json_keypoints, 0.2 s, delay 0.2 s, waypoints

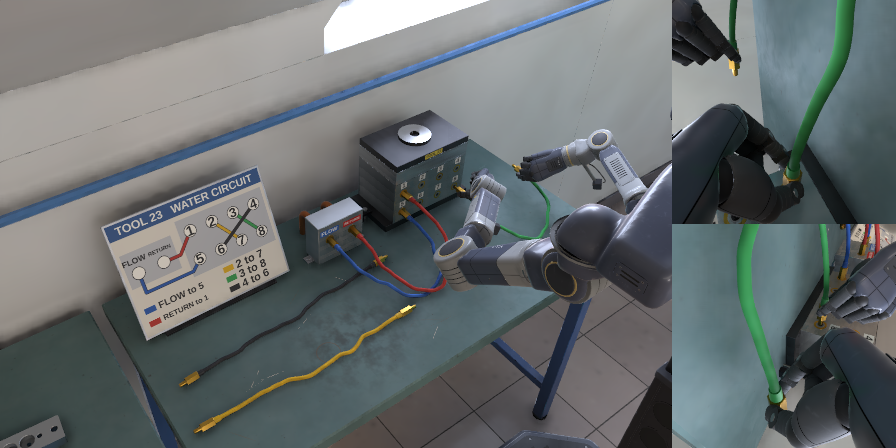R 613 -317 59, 81 -7 -58, 1 99 -12, 4, tips 16 34 124, 15 60 126, 7 46 63, -10 43 55, -22 42 51. L 645 -118 56, 80 7 -59, 1 99 12, 4, tips 16 -33 124, 17 -59 126, 6 -45 63, -10 -44 56, -22 -43 51. Base. Camera -323 1006 1220, 61 -43 -67, -58 -82 0
{"right": {"points": [515.1, -308.7, 128.4, 612.5, -329.4, 60.3, 612.6, -305.5, 57.5], "thumb": [15.7, 33.7, 123.6], "index": [15.5, 60.0, 125.6], "middle": [6.8, 45.6, 62.5], "ring": [-9.8, 43.3, 55.3], "little": [-21.8, 42.4, 50.6]}, "left": {"points": [548.5, -126.1, 126.9, 644.7, -106.1, 57.0, 644.5, -130.1, 54.1], "thumb": [16.2, -33.1, 124.5], "index": [16.9, -59.4, 125.9], "middle": [6.4, -45.2, 62.7], "ring": [-10.4, -43.5, 56.0], "little": [-22.3, -42.5, 50.6]}, "base": [0.0, 0.0, 0.000]}

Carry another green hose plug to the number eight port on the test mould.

{"right": {"points": [515.1, -308.7, 128.5, 612.4, -327.4, 60.2, 612.5, -307.5, 57.9], "thumb": [17.1, 48.8, 118.5], "index": [17.6, 44.4, 120.3], "middle": [6.6, 44.2, 63.1], "ring": [-9.9, 43.4, 55.1], "little": [-21.5, 42.1, 50.4]}, "left": {"points": [550.9, -125.7, 126.9, 647.4, -108.1, 57.0, 647.2, -128.0, 54.6], "thumb": [17.6, -49.9, 118.5], "index": [18.9, -42.2, 119.6], "middle": [6.3, -45.2, 62.8], "ring": [-9.8, -43.0, 55.7], "little": [-21.9, -42.5, 50.1]}, "base": [-0.4, 0.0, 0.000]}
